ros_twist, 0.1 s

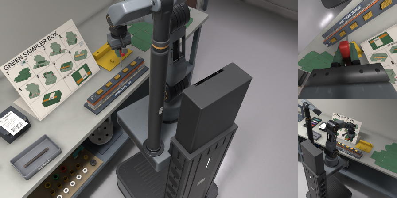R 381 39 213, -1 0 -100, 15 99 0, 17. Base. Camera -544 569 1168, 50 -38 -77, -59 -81 2

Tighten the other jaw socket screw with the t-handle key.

twist: {linear: {x: -0.041, y: 0.132, z: 0.012}, angular: {x: 0.05, y: -0.02, z: 2.09}}
gripper: {position: 0.000}
cmd_vel: {linear: {x: 0.000, y: 0.000}, angular: {z: 0.00}}
